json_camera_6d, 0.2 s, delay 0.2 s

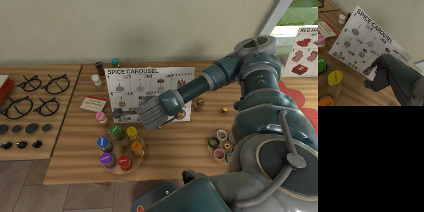R -40 36 619, 0 53 85, -5 -85 53, 24, tips 15 20 125, 16 74 125, 7 43 74, -10 40 66, -21 39 60. Base. Head -29 57. Camera 743, 0 -54 -84
{"arm": {"position": [-0.040, 0.036, 0.619], "rotation": [-0.999, 0.038, -0.028, -0.047, -0.845, 0.532], "gripper": 0.024, "thumb": [0.015, 0.020, 0.125], "index": [0.016, 0.074, 0.125], "middle": [0.007, 0.043, 0.074], "ring": [-0.010, 0.040, 0.066], "little": [-0.021, 0.039, 0.060]}, "base": [0.000, 0.000, 0.000], "head": [-0.500, 1.001]}

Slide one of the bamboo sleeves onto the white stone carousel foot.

{"arm": {"position": [-0.039, 0.036, 0.619], "rotation": [-0.999, 0.037, -0.029, -0.047, -0.845, 0.533], "gripper": 0.024, "thumb": [0.015, 0.020, 0.125], "index": [0.016, 0.074, 0.125], "middle": [0.007, 0.043, 0.073], "ring": [-0.010, 0.040, 0.066], "little": [-0.021, 0.039, 0.060]}, "base": [0.004, -0.075, -0.076], "head": [-0.499, 1.000]}
